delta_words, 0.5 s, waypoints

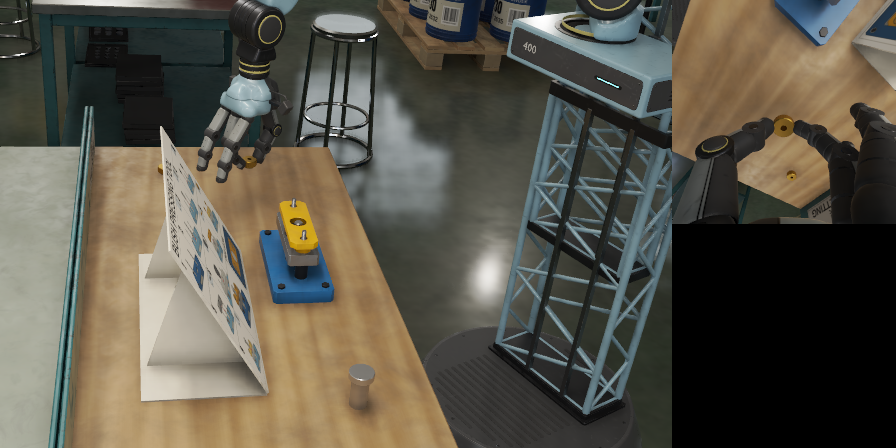R -103 802 1687, -1 100 0, -70 0 -71, 23, tips 0 -25 175, 30 95 176, 0 22 178, -30 95 176. Camera 928, 4 49 87, 100 -9 0

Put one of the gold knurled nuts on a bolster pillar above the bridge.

R right 76 up 41 near 124 ccw 19 close 14t500513496i500500500m500480493r500500500
